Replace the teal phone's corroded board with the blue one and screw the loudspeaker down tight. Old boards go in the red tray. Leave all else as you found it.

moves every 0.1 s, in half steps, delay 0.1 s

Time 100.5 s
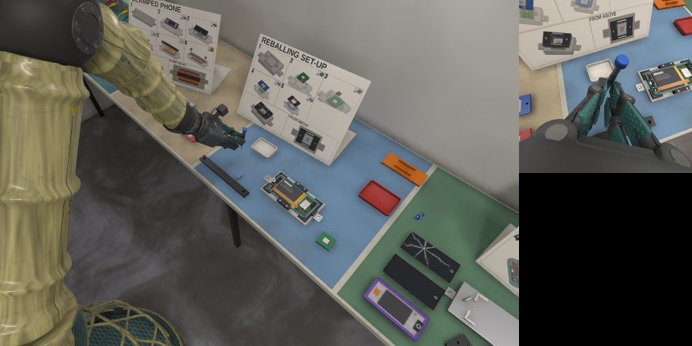C554 R484685410562573529533509406008e441543331

R526562481489496485500e495542550
R508560494
R501536499
hold
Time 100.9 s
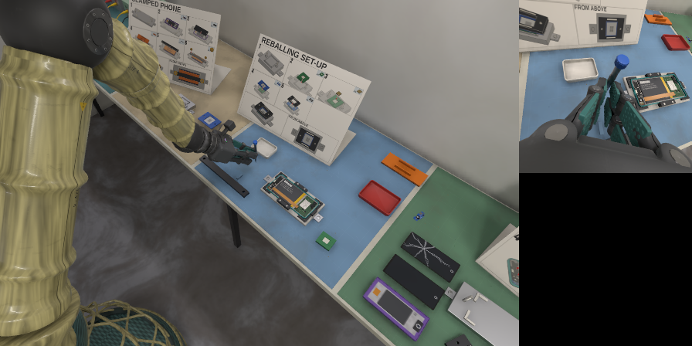C554 R489697407568569526536500407008e441550339

R497500500
hold
hold
hold
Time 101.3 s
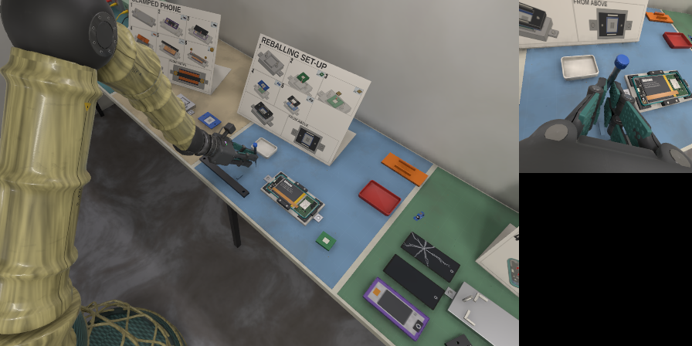C554 R489698407568569526536500407008e441550339

hold
hold
R500502500
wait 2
R499502499
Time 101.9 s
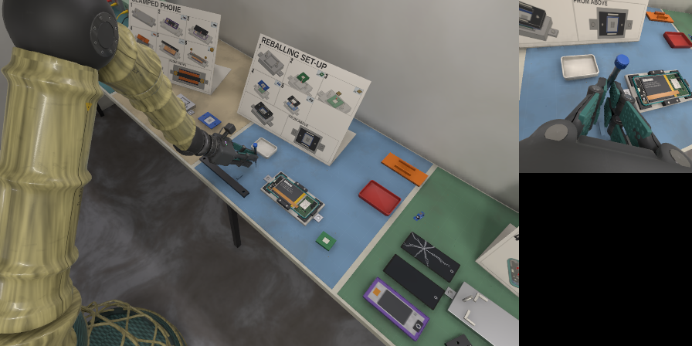C554 R489698407568569526536500407008e441550340

hold
R500502500
R500502500
hold
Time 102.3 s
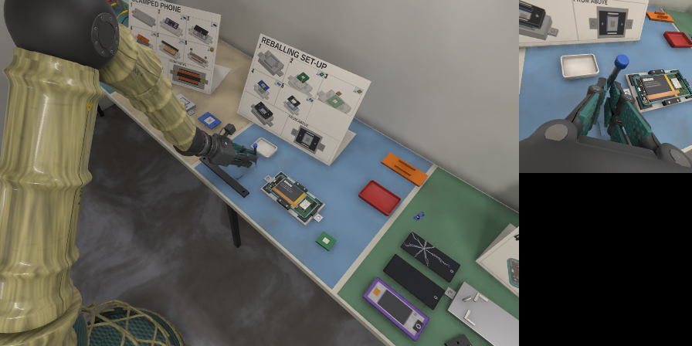C554 R489699407568569526536500407008e441551340

hold
hold
R500500500
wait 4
R500502500
hold
hold
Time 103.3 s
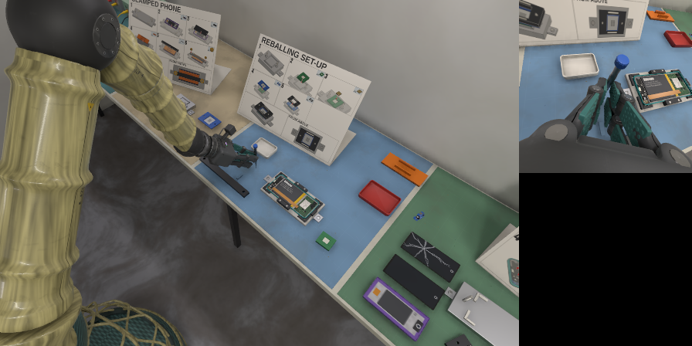C554 R489699407568569526536500407008e442551340

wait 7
R497502500
hold
hold
R500502500
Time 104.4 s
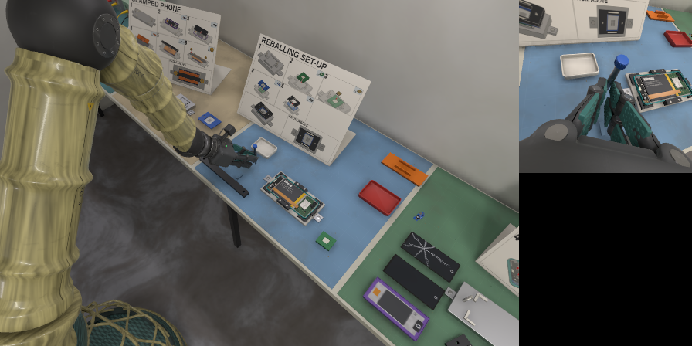C554 R489699407568568526536500407008e441551341

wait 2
R500500500496500507500
R500498500492500517500
R499498499491500524500
R497500497490500526500
